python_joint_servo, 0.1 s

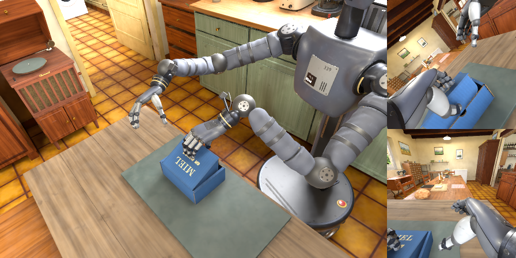R joints 67 30 -42 70 72 -49 29, 749 -131 181, 19 67 -71, 96 2 27, 89, tips 15 -5 125, 21 99 125, 4 99 125, -13 99 122, -28 99 105. L joints 56 11 -49 98 9 -85 46, 643 9 114, 36 -4 -93, -93 10 -36, 50, tips 17 -13 124, 21 -79 125, 4 -78 125, -13 -74 121, -28 -76 110. Torso joints 572. Base. Camera 853 574 766, -26 -69 -68, -90 42 -9
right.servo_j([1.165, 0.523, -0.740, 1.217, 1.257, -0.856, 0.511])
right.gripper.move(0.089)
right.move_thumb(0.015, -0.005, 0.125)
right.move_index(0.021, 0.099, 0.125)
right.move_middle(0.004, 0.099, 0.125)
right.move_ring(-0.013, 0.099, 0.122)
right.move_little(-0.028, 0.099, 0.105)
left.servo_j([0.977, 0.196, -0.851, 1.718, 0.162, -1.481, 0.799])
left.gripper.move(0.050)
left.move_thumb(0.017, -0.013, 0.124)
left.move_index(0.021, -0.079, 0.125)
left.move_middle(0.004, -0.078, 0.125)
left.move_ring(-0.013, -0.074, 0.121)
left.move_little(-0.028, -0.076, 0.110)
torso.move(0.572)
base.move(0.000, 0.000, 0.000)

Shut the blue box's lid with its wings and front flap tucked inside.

right.servo_j([1.166, 0.522, -0.740, 1.213, 1.259, -0.856, 0.508])
right.move_middle(0.004, 0.099, 0.126)
left.servo_j([0.994, 0.166, -0.836, 1.670, 0.226, -1.550, 0.777])
left.gripper.move(0.047)
left.move_thumb(0.016, -0.016, 0.124)
left.move_index(0.021, -0.078, 0.125)
left.move_middle(0.004, -0.077, 0.125)
left.move_ring(-0.013, -0.075, 0.121)
left.move_little(-0.028, -0.077, 0.110)
